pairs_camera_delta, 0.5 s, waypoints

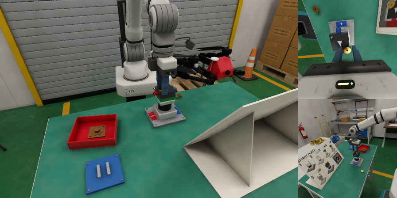R 46 -36 601, 3 84 55, 32 51 -80, 31. Camera 445, -3 -83 -55

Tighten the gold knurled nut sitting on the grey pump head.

position x=+0 y=+0 z=+1 rotation rx=-1.9 ry=-52.3 rz=-34.3
